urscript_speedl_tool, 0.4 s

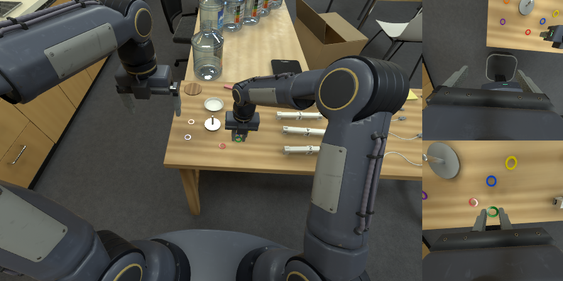R 103 626 458, 0 100 0, 100 0 -5, 27. L -146 390 375, 0 100 0, 100 0 -6, 110. Camera 698, 0 81 58, 100 0 0

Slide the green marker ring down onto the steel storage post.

speedl(in_tool([0.148, -0.135, -0.037, 0.00, 0.00, 0.00]), a=5) # right
rq_move(198) # right
speedl(in_tool([0.000, 0.000, 0.000, 0.00, 0.00, 0.00]), a=5) # left
rq_move(0) # left
